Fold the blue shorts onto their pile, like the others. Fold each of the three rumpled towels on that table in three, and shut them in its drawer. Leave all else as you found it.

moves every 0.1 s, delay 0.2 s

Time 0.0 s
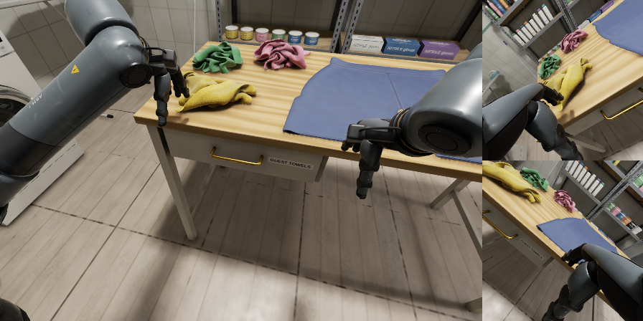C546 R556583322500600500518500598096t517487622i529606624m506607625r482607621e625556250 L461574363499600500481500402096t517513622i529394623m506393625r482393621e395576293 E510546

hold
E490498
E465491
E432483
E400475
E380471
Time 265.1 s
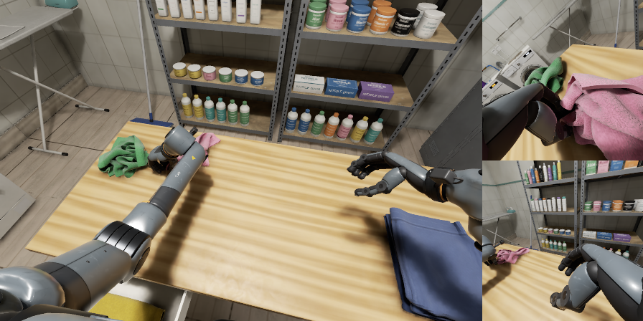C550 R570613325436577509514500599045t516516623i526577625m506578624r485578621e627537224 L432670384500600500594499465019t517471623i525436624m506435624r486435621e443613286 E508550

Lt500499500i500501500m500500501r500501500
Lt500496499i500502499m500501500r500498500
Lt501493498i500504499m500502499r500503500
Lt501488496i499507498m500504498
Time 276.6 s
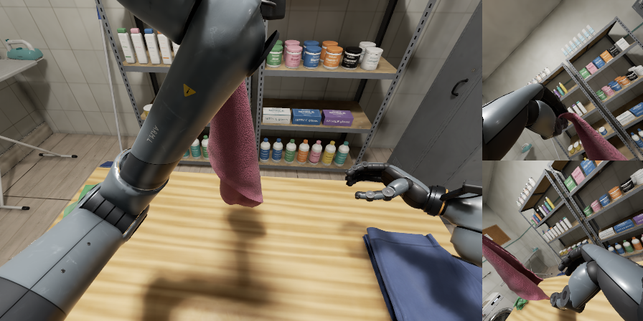C542 R569603339403525500500500600045t516516623i526577625m506578624r485578621e628554236 L490523353501576565500565424000t515456621i525441625m506444624r487449621e447582305 E500542

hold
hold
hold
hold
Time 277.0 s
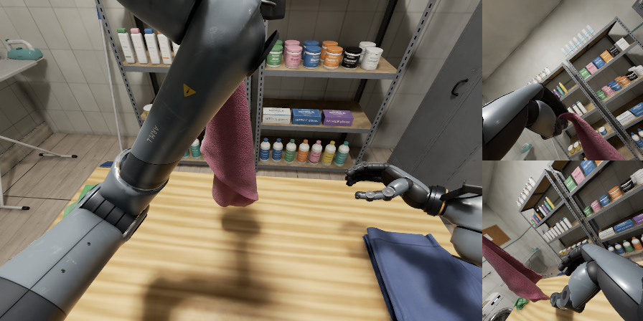C542 R569603339403525500500500600045t516516623i526577625m506578624r485578621e628554236 L490523353501576565500565424000t515456621i525441625m506444624r487449621e447582305 E500542

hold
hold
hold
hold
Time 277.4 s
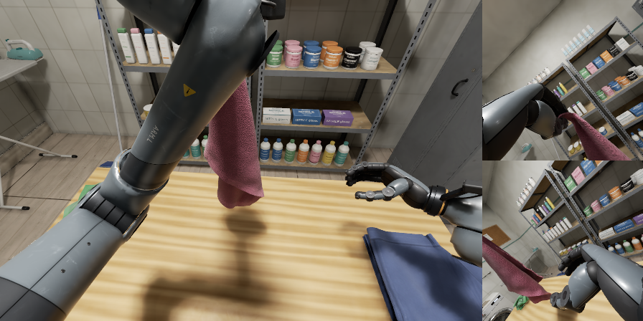C542 R569603339403525500500500600045t516516623i526577625m506578624r485578621e628554236 L490523353501576565500565424000t515456621i525441625m506444624r487449621e447582305 E500542

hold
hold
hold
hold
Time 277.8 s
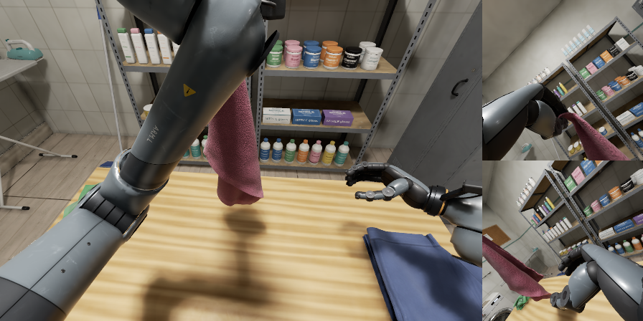C542 R569603339403525500500500600045t516516623i526577625m506578624r485578621e628554236 L490523353501576565500565424000t515456621i525441625m506444624r487449621e447582305 E500542

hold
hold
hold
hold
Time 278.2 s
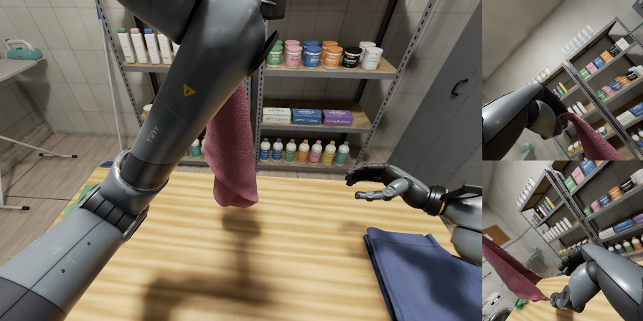C542 R569603339403525500500500600045t516516623i526577625m506578624r485578621e628554236 L490523353501576565500565424000t515456621i525441625m506444624r487449621e447582305 E500542

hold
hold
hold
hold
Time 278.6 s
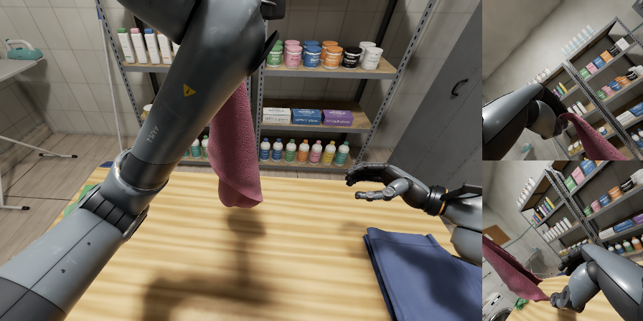C542 R569603339403525500500500600045t516516623i526577625m506578624r485578621e628554236 L490523353501576565500565424000t515456621i525441625m506444624r487449621e447582305 E500542

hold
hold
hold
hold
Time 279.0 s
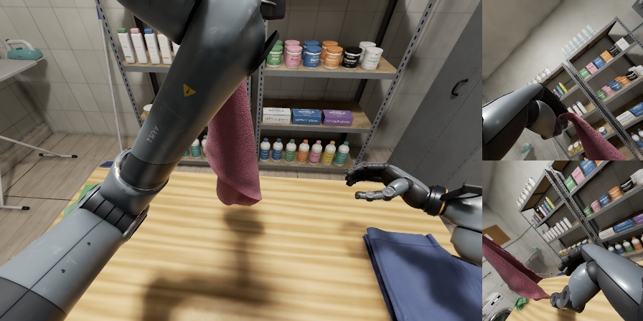C542 R569603339403525500500500600045t516516623i526577625m506578624r485578621e628554236 L490523353501576565500565424000t515456621i525441625m506444624r487449621e447582305 E500542

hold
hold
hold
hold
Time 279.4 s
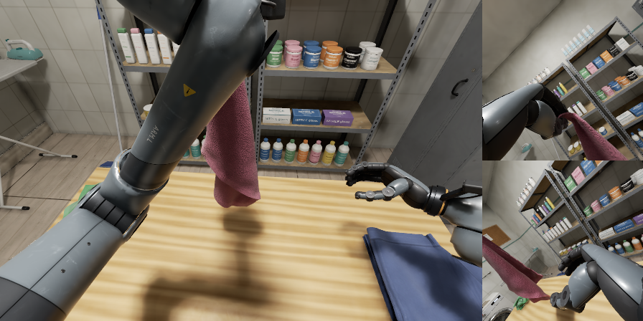C542 R569603339403525500500500600045t516516623i526577625m506578624r485578621e628554236 L490523353501576565500565424000t515456621i525441625m506444624r487449621e447582305 E500542

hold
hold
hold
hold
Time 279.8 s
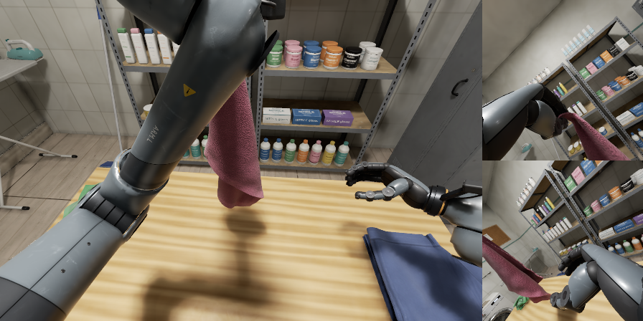C542 R569603339403525500500500600045t516516623i526577625m506578624r485578621e628554236 L490523353501576565500565424000t515456621i525441625m506444624r487449621e447582305 E500542

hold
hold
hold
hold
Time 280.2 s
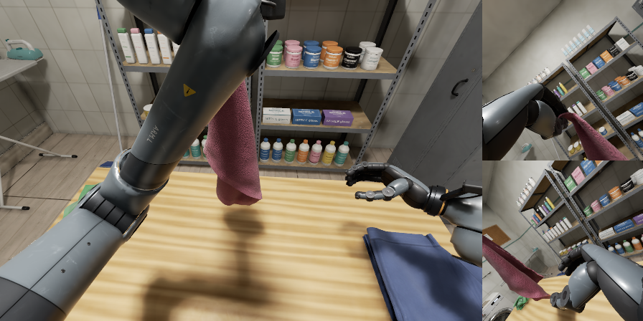C542 R569603339403525500500500600045t516516623i526577625m506578624r485578621e628554236 L490523353501576565500565424000t515456621i525441625m506444624r487449621e447582305 E500542

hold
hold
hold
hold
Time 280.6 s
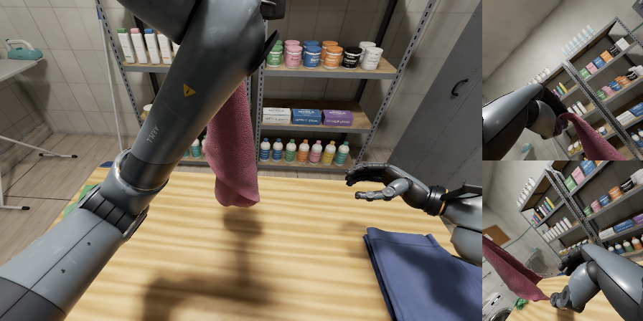C542 R569603339403525500500500600045t516516623i526577625m506578624r485578621e628554236 L490523353501576565500565424000t515456621i525441625m506444624r487449621e447582305 E500542

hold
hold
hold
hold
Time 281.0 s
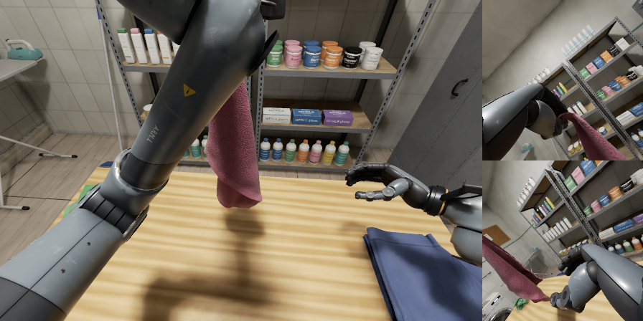C542 R569603339403525500500500600045t516516623i526577625m506578624r485578621e628554236 L490523353501576565500565424000t515456621i525441625m506444624r487449621e447582305 E500542

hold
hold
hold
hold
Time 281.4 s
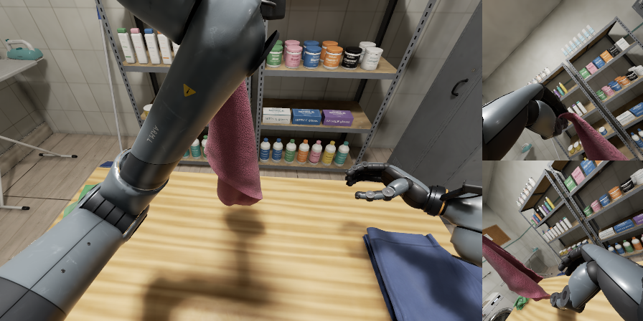C542 R569603339403525500500500600045t516516623i526577625m506578624r485578621e628554236 L490523353501576565500565424000t515456621i525441625m506444624r487449621e447582305 E500542

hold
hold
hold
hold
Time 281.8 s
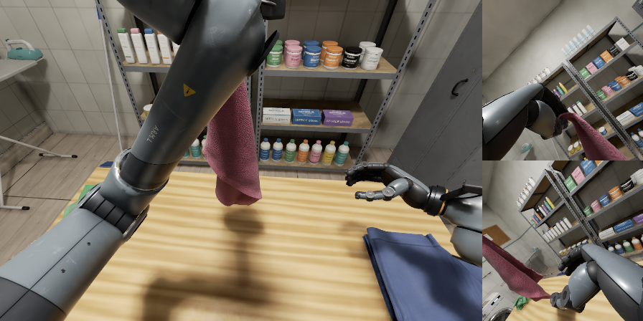C542 R569603339403525500500500600045t516516623i526577625m506578624r485578621e628554236 L490523353501576565500565424000t515456621i525441625m506444624r487449621e447582305 E500542

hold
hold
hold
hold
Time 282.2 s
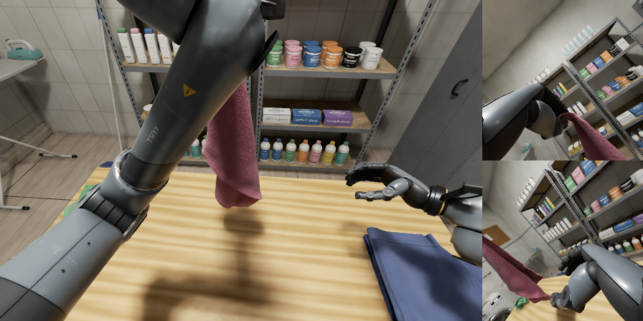C542 R569603339403525500500500600045t516516623i526577625m506578624r485578621e628554236 L490523353501576565500565424000t515456621i525441625m506444624r487449621e447582305 E500542

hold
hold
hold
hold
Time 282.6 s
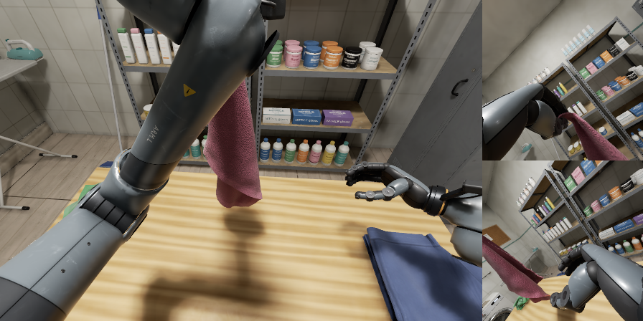C542 R569603339403525500500500600045t516516623i526577625m506578624r485578621e628554236 L490523353501576565500565424000t515456621i525441625m506444624r487449621e447582305 E500542

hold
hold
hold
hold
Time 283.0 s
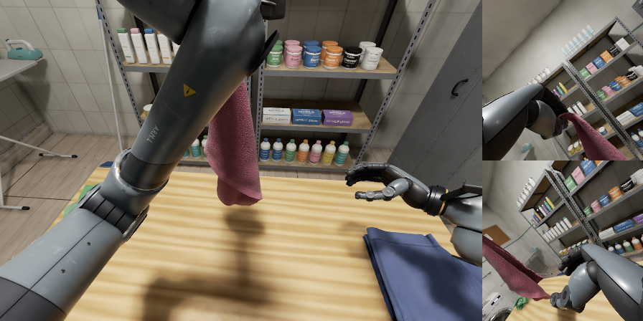C542 R569603339403525500500500600045t516516623i526577625m506578624r485578621e628554236 L490523353501576565500565424000t515456621i525441625m506444624r487449621e447582305 E500542

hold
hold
L500500500500502500500
L499500499500505500500
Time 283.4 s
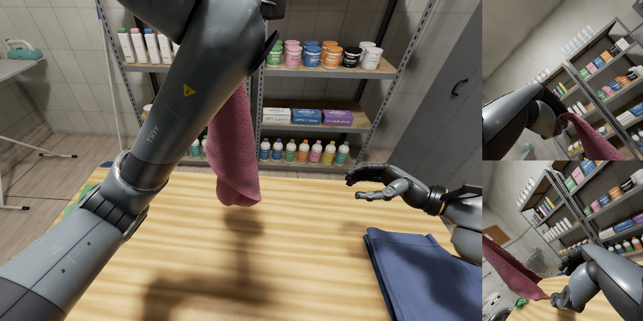C542 R569603339403525500500500600045t516516623i526577625m506578624r485578621e628554236 L490523353501576565500565424000t515456621i525441625m506444624r487449621e447582305 E500542

L499500499500508500500
L499499499500510500500
L498500499500513499500e493508496
L498501499500515499500e486507496
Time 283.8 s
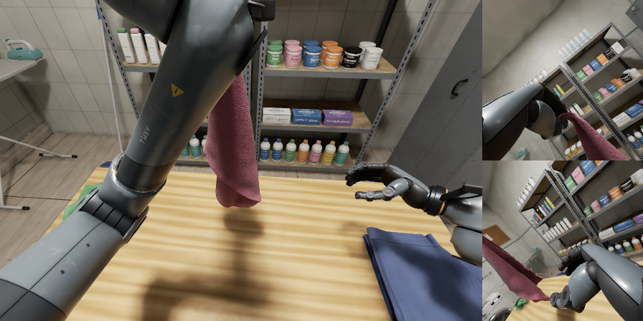C542 R569603339403525500500500600045t516516623i526577625m506578624r485578621e628554236 L490523353505576564494564424000t515456621i525441625m506444624r487449621e446583304 E500542

L498500500500515500500e482506497
L498500500500515500500
L498500499500515500500
L499501499500516499500
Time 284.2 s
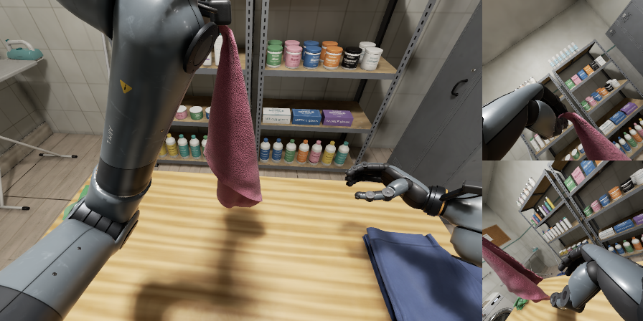C542 R569604339403525500500500600045t516516623i526577625m506578624r485578621e628554236 L490523353518577562479564427000t516456621i525441625m506444624r487449621e441586303 E500542

L499500500500516499500
L498500500500515500500
L497500500500515500500
L498501500500515500500
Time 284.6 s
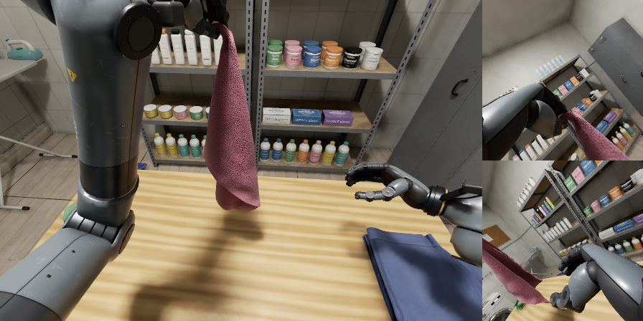C542 R569604339403525500500500600045t516516623i526577625m506578624r485578621e628554236 L490524353533576556462564434000t516456621i525441625m506444624r487449621e440589301 E500542

L499501501500515500500
L499500501500515499500
L499500500500515499500
L499500500500515500500
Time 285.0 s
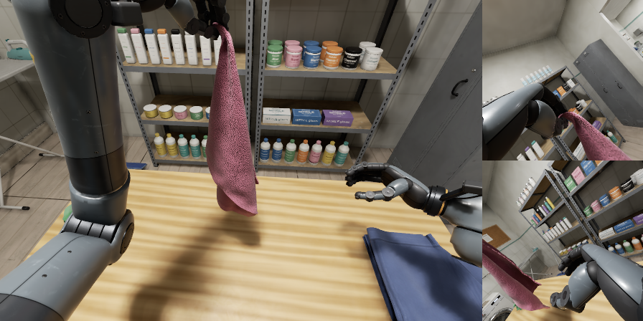C542 R569604339403526500500500600045t516516623i526577625m506578624r485578621e628554236 L490524353544577547447564444000t516456621i525441625m506444624r487449621e440590300 E500542

L498500501500515500500e493495502
L498500501500515500500e486494502
L498501501500515500500
L499501501500515499500
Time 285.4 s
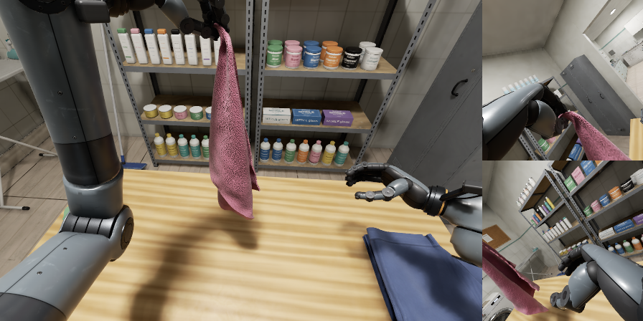C542 R569604339403525500500500600045t516516623i526577625m506578624r485578621e628554236 L490524352554577536436564458000t516456621i525441625m506444624r487449621e439589301 E500542

L500500501499515499500
L500500501499515500500
L500501500500515500500
L499501501500515500500
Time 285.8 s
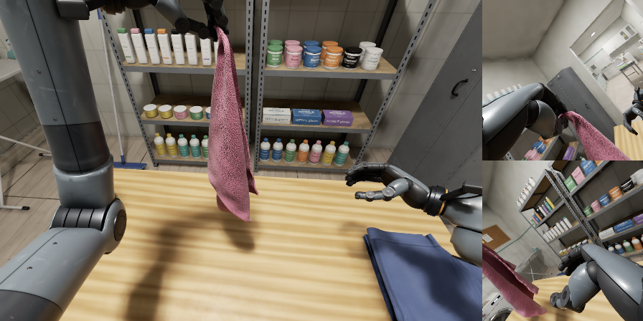C542 R569604339403526500500500600045t516516623i526577625m506578624r485578621e628554236 L490524352561576522429565473000t516456621i525441625m506444624r487449621e438586302 E500542

L499500501500516500500
L499500501500515500500
L500501501500515500500e498487505
L501500501500515500500e492484505
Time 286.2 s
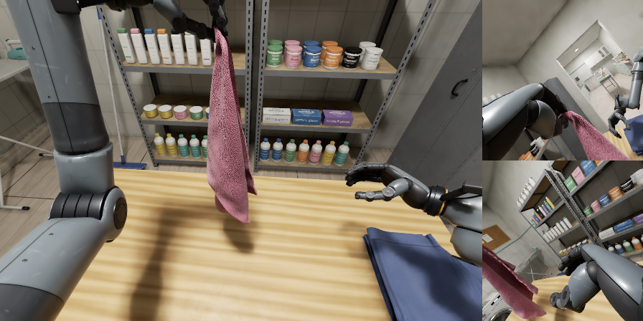C542 R569604339403526500500500600045t516516623i526577625m506578624r485578621e628554236 L490525352564576507424564491000t516456621i525441625m506444624r487449621e439581305 E500542

L500501501500515500500e489482505
L500500500500515500500e491482504
L500500500500515500500e493481504
L500501501500515500500e494479504
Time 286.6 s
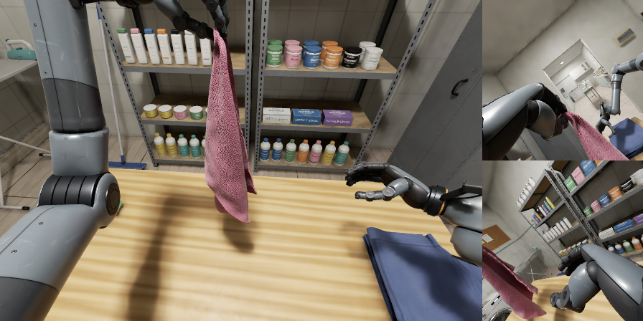C542 R569604339403525500500500600045t516516623i526577625m506578624r485578621e628554236 L490525352564577492424564509000t516456621i525441625m506444624r487449621e436574307 E500542

L501501501500515500500e497478504
L501500501500515500500e501476504
L500500500500513500500e501477504
L500500500500511500500e500479502
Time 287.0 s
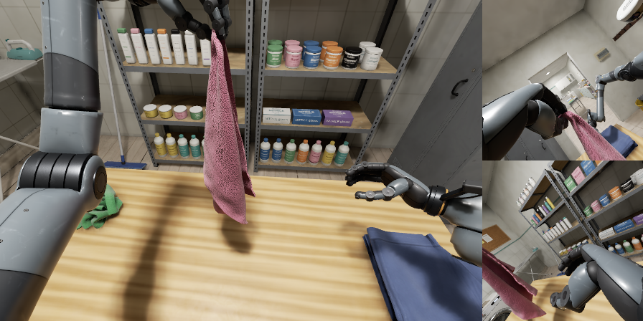C542 R569603339403526500500500600045t516516623i526577625m506578624r485578621e628554236 L490525352560577478428564526000t516456621i525441625m506444624r487449621e434565308 E500542

L500500500500509500500
L500500500500506500500e503487502
L500500500500503500500
hold
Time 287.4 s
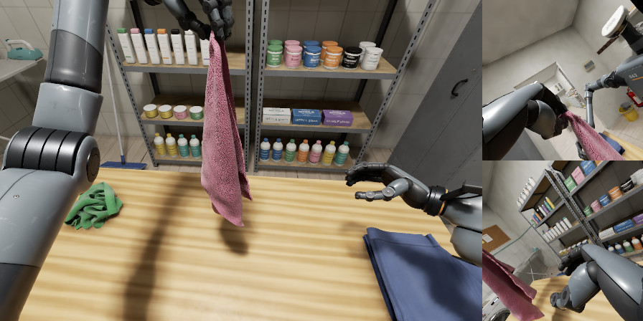C542 R569604339403526500500500600045t516516623i526577625m506578624r485578621e628554236 L490525352555577468434564539000t516456621i525441625m506444624r487449621e435557310 E500542

hold
hold
hold
hold
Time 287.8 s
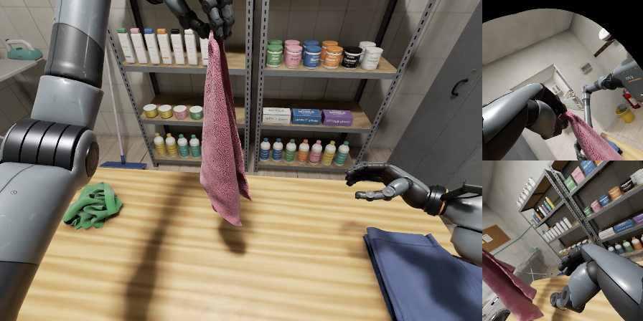C542 R569603339403525500500500600045t516516623i526577625m506578624r485578621e628554236 L490525352555577466435564540000t516455621i525441625m506444624r487449621e435555310 E500542

hold
hold
L500500499
hold
L500500500
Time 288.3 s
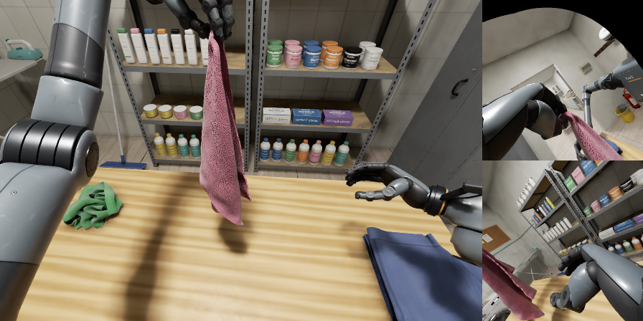C542 R569603339403525500500500600045t516516623i526577625m506578624r485578621e628554236 L490525352555577466435564540000t516455621i525441625m506444624r487449621e435555310 E500542

hold
hold
hold
hold
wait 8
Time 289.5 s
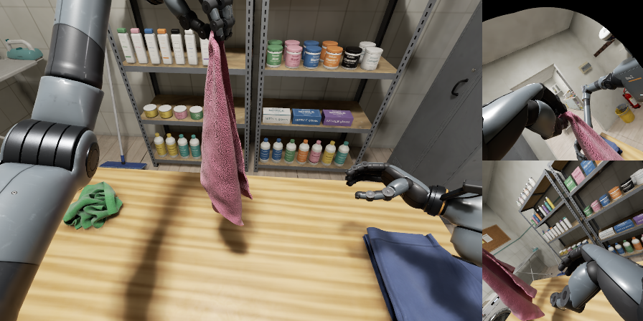C542 R569603339403525500500500600045t516516623i526577625m506578624r485578621e628554236 L490525352555577466435564540000t516455621i525441625m506444624r487449621e435555310 E500542

hold
hold
hold
R494498501
R488496503499501501500
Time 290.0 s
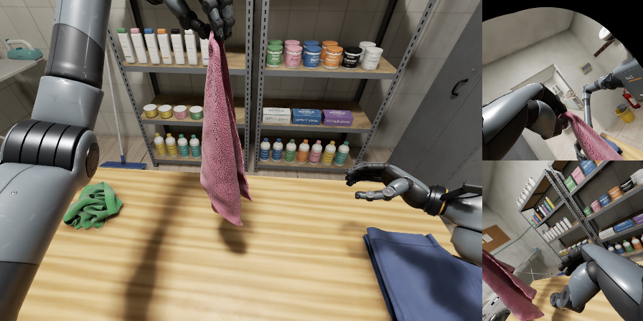C542 R569603339403525500500500600045t516516623i526577625m506578624r485578621e628554236 L490525352555577466435564540000t516455621i525441625m506444624r487449621e435555310 E500542

R481495506499502502500
R475493508499503503500t500501500i500499500r500499500
R470491510499503503500m500499500
R466491511499504504500m500500501
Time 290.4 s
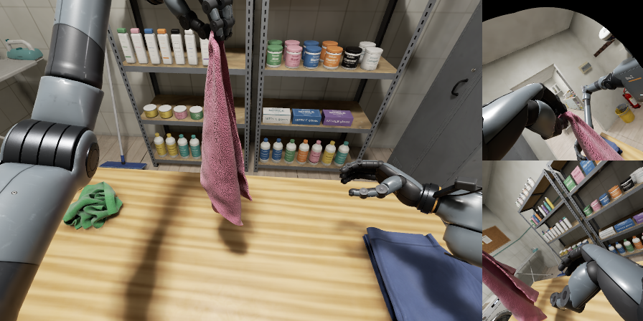C542 R564602340403524502502501600045t516516623i526577625m506578624r485578621e628556237 L490525352555577466435564540000t516455621i525441625m506444624r487449621e435555310 E500542

R464491511499504504500m500499500
R464490511499504504500r500499500
R464489512499504504500i500499500
R465490512499504504500
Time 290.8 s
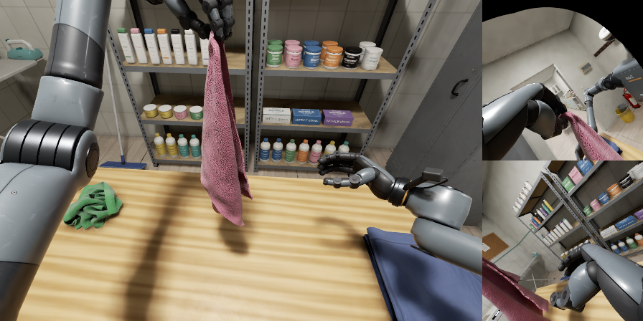C542 R550598345402518506507503600044t517517623i526577625m506577625r485577621e628565239 L490525352555577466435564540000t516455621i525441625m506444624r487449621e435555310 E500542

R465491511499504504500t500504500i500497500m500499500
R465491511499504504500t500501500i500499500r500499500
R468491510499504503500t500503500i500498500
R473492509499503503500t500499500i500501500m500499500
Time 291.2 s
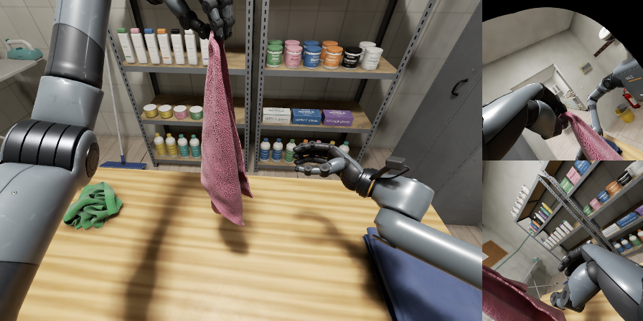C542 R536594350401513511512505599043t517517623i526576625m506577625r485576621e623580244 L490525352555577466435564540000t516455621i525441625m506444624r487449621e435555310 E500542

R480494506499502502500
R486495504500502501500t500499500i500501500
R493498502500501501500
R498499500
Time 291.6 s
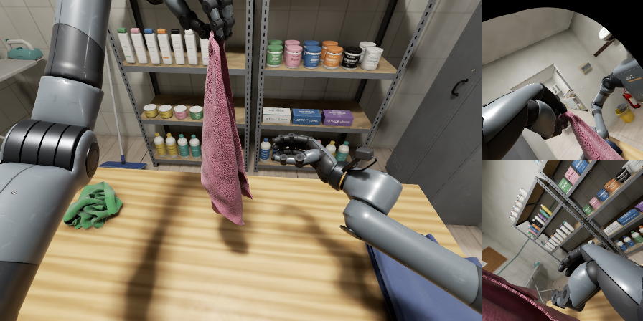C543 R522590355402508516516507598040t517519623i526575625m506575624r485575621e616594250 L490525352555577466435564540000t516455621i525441625m506444624r487449621e435555310 E500542

hold
hold
R488499502499506500500r500499500e481524499
R476497505498513501500t501504500i500497500m500499500r500498500e458548499
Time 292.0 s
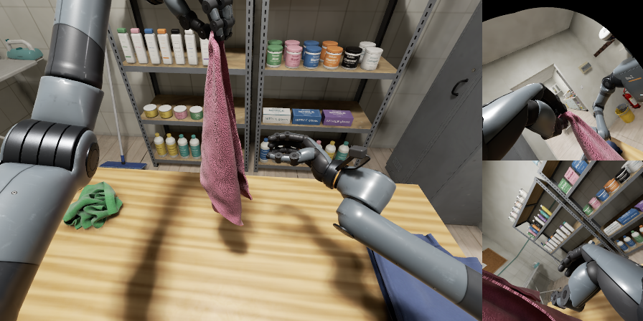C542 R520590355402507516517507598040t517518623i526575625m506575624r485575621e614596251 L490525352555577466435564540000t516455621i525441625m506444624r487449621e435555310 E500542

R472495506498516501500t500502500i500498500m500498500e445554499
R474495505498514501500t500504500i500498500m500499500
R484497502499509501500t500508499i500495499m500497499
Rt500499500i500499500m500499500
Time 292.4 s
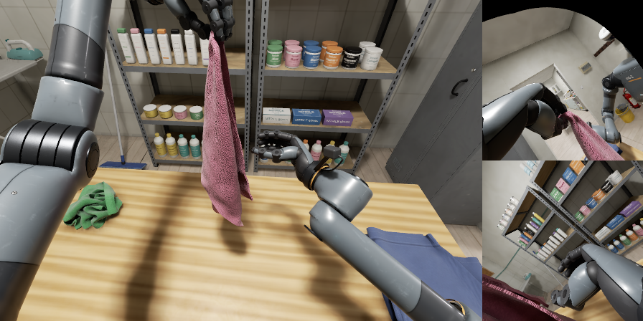C542 R511588358406507534534510593037t517521623i526573625m506574624r485574621e599612251 L490525352555577466435564540000t516455621i525441625m506444624r487449621e435555310 E500542

R501500500t500498500i500501500
hold
hold
hold
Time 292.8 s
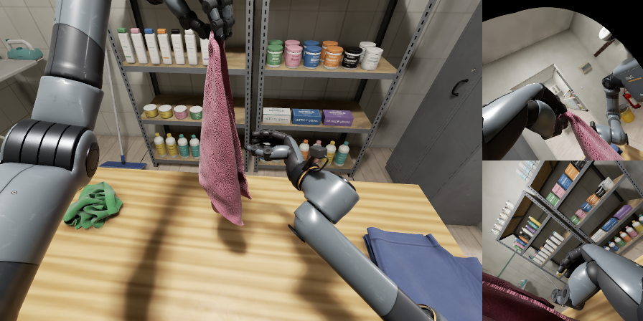C542 R508588359408507539539511591034t517522623i526572625m506573624r485573621e590618251 L490525352555577466435564540000t516455621i525441625m506444624r487449621e435555310 E500542

hold
hold
hold
hold
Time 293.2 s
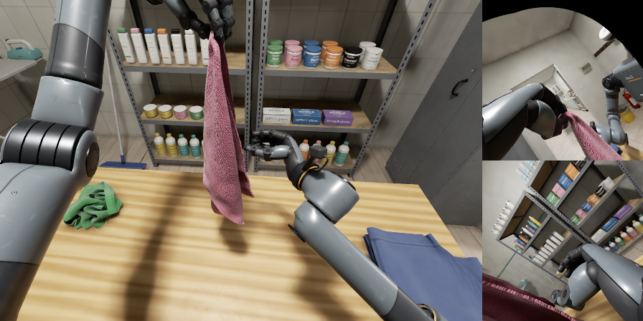C542 R509588359408507538539511592036t517521623i526573625m506573624r485573621e590618251 L490525352555577466435564540000t516455621i525441625m506444624r487449621e435555310 E500542

hold
hold
hold
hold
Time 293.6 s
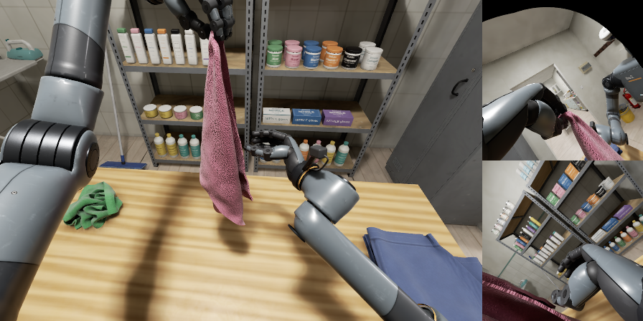C542 R508588359408507538539511592036t517521623i526573625m506573624r485573621e590618251 L490525352555577466435564540000t516455621i525441625m506444624r487449621e435555310 E500542

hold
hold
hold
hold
